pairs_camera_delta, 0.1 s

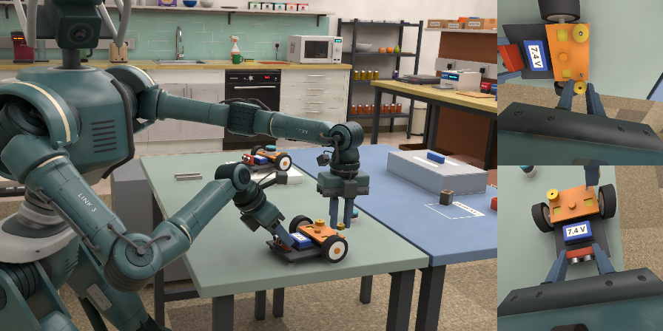R 77 166 1210, 53 67 51, 48 26 -84, 45. L 215 135 1221, -2 96 27, 97 -4 23, 22. Base. Camera 535, 3 -96 -27

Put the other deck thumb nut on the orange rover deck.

R: position x=+0 y=+0 z=+0 grip=-4 | L: position x=-3 y=+2 z=+12 rotation rx=+0.0 ry=+0.1 rz=+0.0 grip=-5 | base forward=+0 left=+0 turn_left=+0.0
